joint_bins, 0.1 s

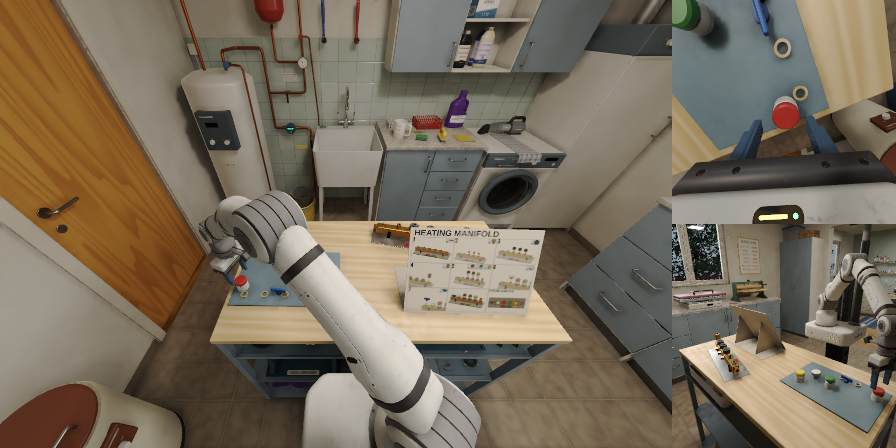R joints -50 52 76 0 52 160, 481 500 82, 1 0 -100, -94 34 0, 58. Torso joints 575. Base. Head 0 42. Camera 7 150 753, 74 0 -67, 0 -100 0

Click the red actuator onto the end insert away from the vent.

128 129 128 128 127 128 135 128 128 128 128 128 128
